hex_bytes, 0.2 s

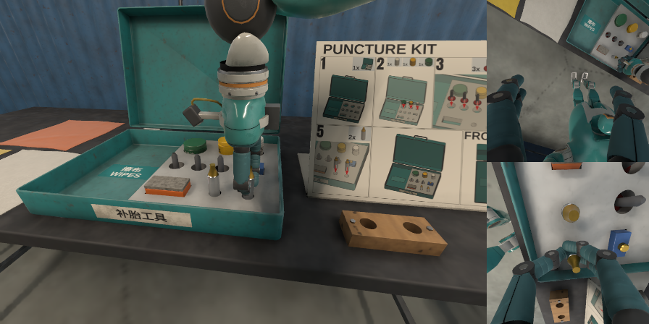R 4 192 275, 3 100 8, 13 -8 99, 0, tips 0 -8 143, 12 0 142, -12 18 147. L -331 -235 189, 0 100 0, 95 0 30, 126, tips 0 75 145, 12 -74 147, -12 -74 147. Base. Head -17 29. Camera 249, 0 48 88, 100 0 0

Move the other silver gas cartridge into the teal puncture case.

8038027D9800800800FFF800800800800800800800800800800800800800800800000800800800800800800800800800800800800800800
